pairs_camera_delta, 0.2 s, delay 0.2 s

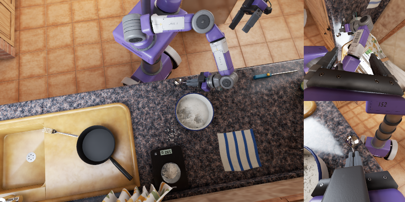R 212 -102 1070, -72 0 69, 23 -95 23, 6. L 394 -333 858, -51 80 31, 19 46 -87, 94. Camera 1047, -1 -24 -97

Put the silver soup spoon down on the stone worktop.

R: position x=+0 y=+3 z=+14 rotation rx=+0.1 ry=+0.1 rz=+0.0 grip=+24 | L: position x=+0 y=+0 z=+0
